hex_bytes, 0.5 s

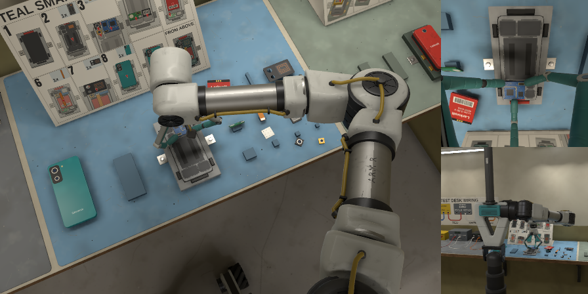R -99 996 418, -1 100 0, -99 -1 12, 43, tips 0 -27 166, 25 14 167, -25 14 167. Base. Camera 993, -1 93 36, 100 1 0

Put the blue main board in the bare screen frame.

7FD7FC7B4800800800BB48007F480080E80E8017F280E80D800800800
